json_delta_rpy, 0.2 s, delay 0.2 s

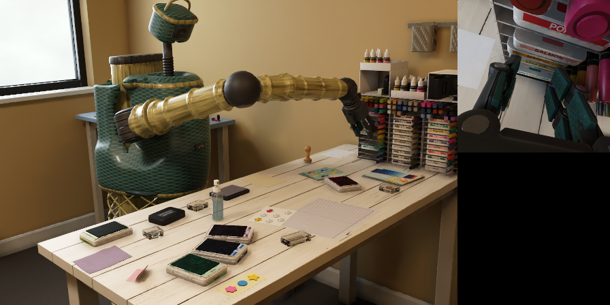R 720 403 130, 8 63 -77, 99 -13 0, 46. Base. Camera 1506 -1471 542, -60 76 -24, 79 61 -3

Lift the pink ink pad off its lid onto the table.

{"arm": {"position": {"x": -1.0, "y": -36.2, "z": -1.8}, "rotation": {"roll": -0.6, "pitch": 0.7, "yaw": -2.6}, "grip": 0.75}}
